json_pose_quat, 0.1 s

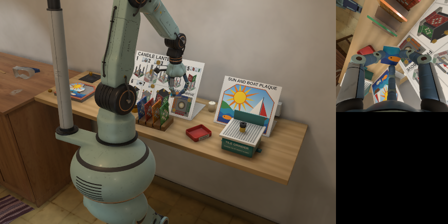R 354 -80 177, 0 -1 -100, 100 1 0, 39, tips 0 -26 146, 24 14 147, -25 14 147. Base. Camera -868 -628 848, 78 38 -51, 43 -90 -2
{"arm": {"position": [0.354, -0.080, 0.177], "rotation": [0.005, 0.702, 0.712, -0.004], "gripper": 0.039, "thumb": [0.000, -0.026, 0.146], "index": [0.024, 0.014, 0.147], "middle": [-0.025, 0.014, 0.147]}, "base": [0.000, 0.000, 0.000]}

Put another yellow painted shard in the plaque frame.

{"arm": {"position": [0.356, -0.059, 0.168], "rotation": [0.002, 0.702, 0.712, 0.000], "gripper": 0.024, "thumb": [0.000, -0.019, 0.144], "index": [0.013, 0.008, 0.143], "middle": [-0.013, 0.008, 0.143]}}
